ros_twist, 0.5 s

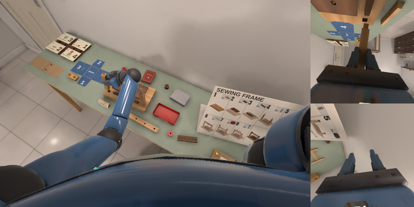R 260 -714 366, 43 -53 -73, 72 -29 63, 46. L 622 211 143, 36 75 -56, -86 50 11, 23. Base. Camera 93 -8 828, 46 -5 -89, -12 -99 0

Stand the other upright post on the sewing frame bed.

right_twist: {linear: {x: -0.048, y: -0.043, z: -0.023}, angular: {x: 0.82, y: -0.79, z: -0.84}}
right_gripper: {position: 0.046}
left_twist: {linear: {x: 0.000, y: 0.000, z: 0.000}, angular: {x: 0.00, y: 0.00, z: 0.00}}
left_gripper: {position: 0.013}
cmd_vel: {linear: {x: 0.000, y: 0.000}, angular: {z: 0.000}}
